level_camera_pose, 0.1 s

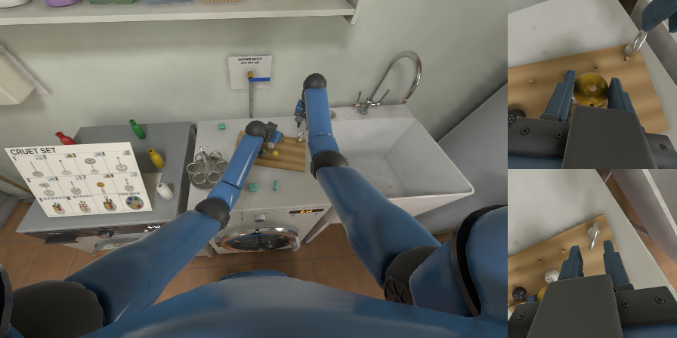R 228 606 657, 6 99 16, 92 0 -40, 30. L 102 629 615, 42 69 59, 83 -2 -56, 46. Base. Camera 729, 0 83 56, 100 0 0
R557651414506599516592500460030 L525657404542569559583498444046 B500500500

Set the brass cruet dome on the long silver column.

L513650403538569562586498449036
